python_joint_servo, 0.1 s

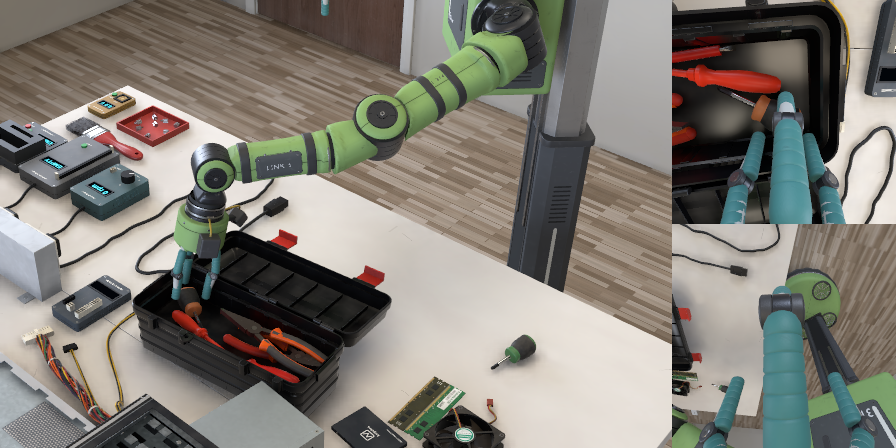R joints 118 18 -83 97 -61 101 -96, 385 -12 1142, 0 0 -100, 0 -100 0, 102. L joints 68 34 -52 31 56 -74 66, 641 444 832, 21 8 -97, 94 -28 18, 46. Torso joints 708. Camera 549 1862 1960, -9 -81 -58, -100 9 2
right.servo_j([2.053, 0.312, -1.453, 1.699, -1.073, 1.757, -1.679])
right.gripper.move(0.102)
left.servo_j([1.191, 0.586, -0.902, 0.538, 0.973, -1.295, 1.160])
left.gripper.move(0.046)
torso.move(0.708)

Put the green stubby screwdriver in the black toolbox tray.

right.servo_j([2.053, 0.311, -1.453, 1.698, -1.073, 1.757, -1.679])
left.servo_j([1.211, 0.645, -0.891, 0.668, 0.974, -1.392, 1.199])
